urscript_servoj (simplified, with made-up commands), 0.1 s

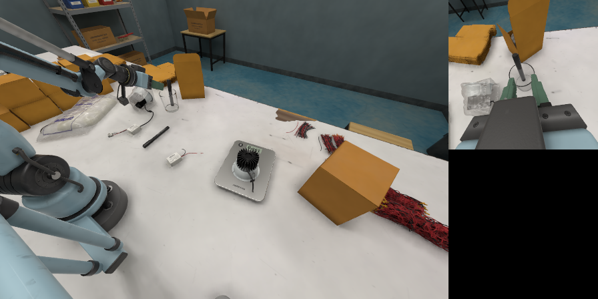R joints -28 9 134 -25 42 31, 448 173 153, 79 11 -60, 14 -99 1, 33. Camera 66 -400 463, 55 34 -76, 52 -85 0
servoj([-0.4954, 0.1531, 2.3465, -0.4371, 0.7292, 0.5452])
rq_move(164)

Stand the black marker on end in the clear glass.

servoj([-0.4927, -0.0008, 2.2709, -0.3422, 0.8742, 0.5106])
